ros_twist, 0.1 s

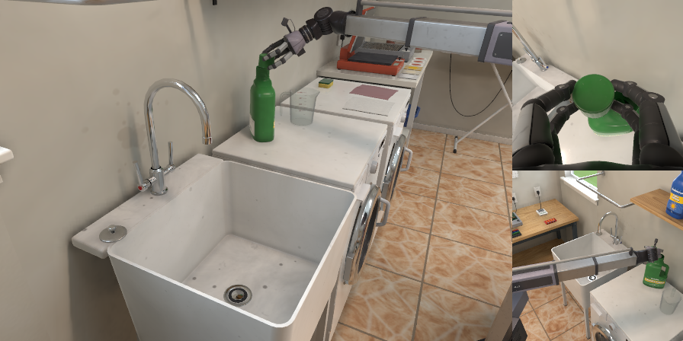R 628 -827 1167, 82 -17 -54, -20 -98 -1, 45, tips 19 -36 146, 18 25 145, -18 27 146, -18 -36 146. Camera 1083 472 1462, -27 -83 -48, -95 30 1

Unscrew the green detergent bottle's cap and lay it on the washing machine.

twist: {linear: {x: 0.004, y: 0.081, z: -0.007}, angular: {x: 0.00, y: 0.04, z: -0.92}}
gripper: {position: 0.030}
thumb: {thumb_x: 0.000, thumb_y: 0.000, thumb_z: 0.000}
index: {index_x: 0.000, index_y: 0.000, index_z: 0.000}
middle: {middle_x: 0.000, middle_y: 0.000, middle_z: 0.000}
ring: {ring_x: 0.000, ring_y: 0.000, ring_z: 0.000}
